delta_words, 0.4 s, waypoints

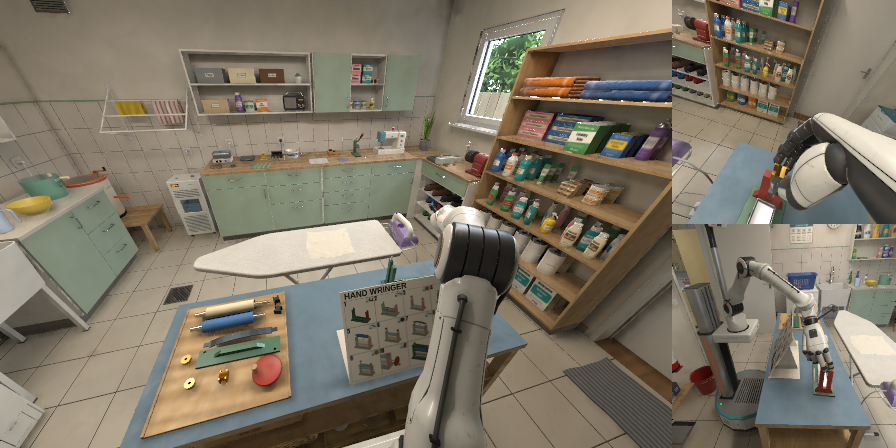R 480 614 753, -5 94 34, 99 1 13, 19, tips 22 46 176, 34 87 178, 9 87 178, -15 61 79, -31 60 72. Base. Camera 816, 0 53 85, 100 0 0

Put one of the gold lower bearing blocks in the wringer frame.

R right 8 down 6 away 1 tipnear 1 cw 1 tipleft 12 close 15t502515495i499493498m500493497r500500500l501499500 B500500500
